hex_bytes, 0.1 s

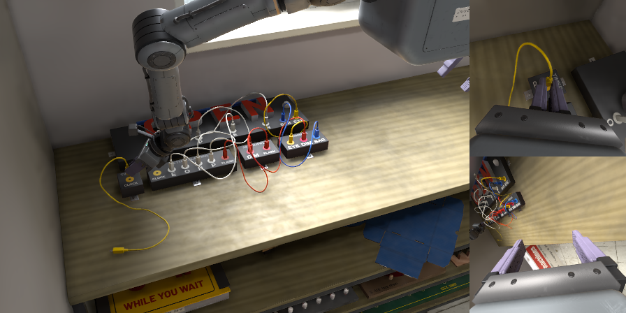R 636 658 1193, -53 85 -5, 84 53 12, 94. L -300 857 1030, -69 72 11, 17 0 99, 11. Base. Camera 897, 0 62 79, 100 0 0

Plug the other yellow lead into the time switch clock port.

8008008008008008000007ED8008107EC805800FFF800800800
